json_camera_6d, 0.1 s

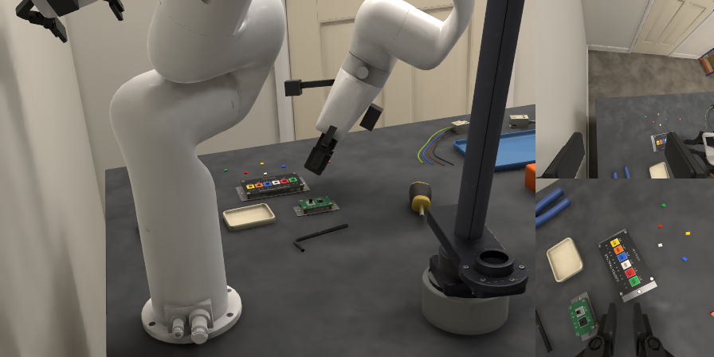R 88 -37 1184, -42 84 34, 25 -25 94, 20. L -283 -250 1118, 22 42 88, 94 -34 -7, 89. Camera 508, -8 -91 -40
{"right": {"position": [0.088, -0.037, 1.184], "rotation": [-0.872, -0.479, 0.101, 0.245, -0.250, 0.937], "gripper": 0.020}, "left": {"position": [-0.283, -0.250, 1.118], "rotation": [-0.266, -0.839, 0.474, 0.938, -0.339, -0.075], "gripper": 0.089}}

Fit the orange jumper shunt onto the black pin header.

{"right": {"position": [0.090, -0.042, 1.202], "rotation": [-0.863, -0.428, 0.268, 0.389, -0.225, 0.893], "gripper": 0.020}, "left": {"position": [-0.283, -0.250, 1.118], "rotation": [-0.266, -0.839, 0.474, 0.938, -0.339, -0.075], "gripper": 0.089}}
